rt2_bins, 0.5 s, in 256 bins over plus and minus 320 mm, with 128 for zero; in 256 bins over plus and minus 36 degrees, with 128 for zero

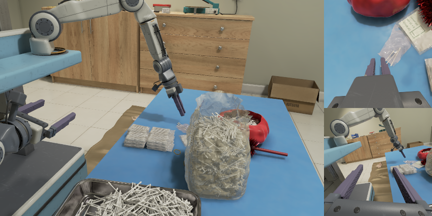R 526 -149 265, -7 99 -7, 95 5 -30, 80. L 772 420 59, 42 8 -90, 0 -100 -8, 14. Camera 948 -687 543, -22 90 -39, 97 26 4

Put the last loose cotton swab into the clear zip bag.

0 128 128 128 128 128 128 0 130 127 127 133 150 194 211
